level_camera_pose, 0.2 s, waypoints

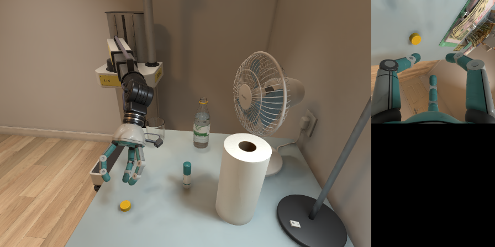R -170 422 403, -13 70 -70, -1 -71 -71, 59, tips 0 -38 147, 32 19 146, -32 19 146. Camera 1279, 1 52 85, 100 -1 0
R457606351487570430499429429059t500500500i500500500m500500500

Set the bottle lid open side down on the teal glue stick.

R457607351488572431498431428053t500505500i497498501m503498501
